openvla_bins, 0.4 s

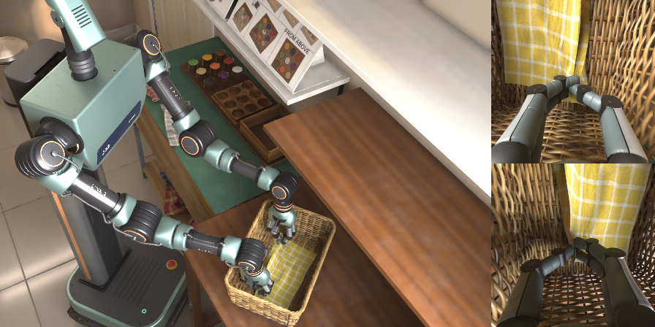R 39 382 1586, 11 58 81, 92 26 -31, 0, tips 0 -7 143, 12 8 146, -12 10 147. L 114 249 1703, -1 77 63, -92 -26 30, 0, tips 0 1 142, 12 1 143, -12 -7 146. Base. Camera 1484, 3 -65 -76

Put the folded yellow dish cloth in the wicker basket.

126 127 128 128 128 128 24 128 113 133 128 141 132 128 141 132 126 127 128 128 128 128 10 128 155 142 128 106 137 128 105 138 128 128 128
